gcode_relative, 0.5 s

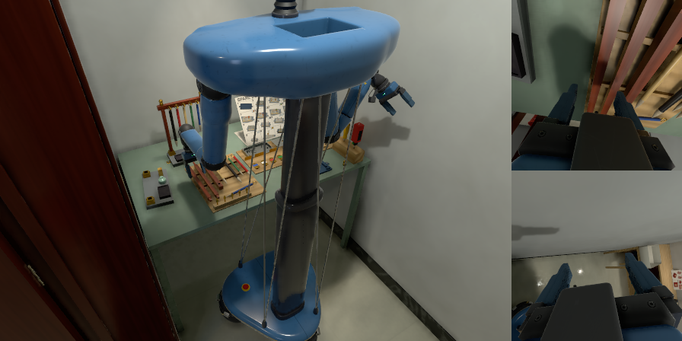R -3 -636 1222, -61 -47 -64, -71 -3 70, 94. L 431 226 887, -26 -1 -97, 3 -100 0, 65. Base. Camera -793 554 1851, 69 -38 -61, -49 -87 -1

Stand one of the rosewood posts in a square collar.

T2 G91 G1 X-1.7 Y-0.7 Z-7.9 A0.1 B-0.1 C-0.2 S33.7
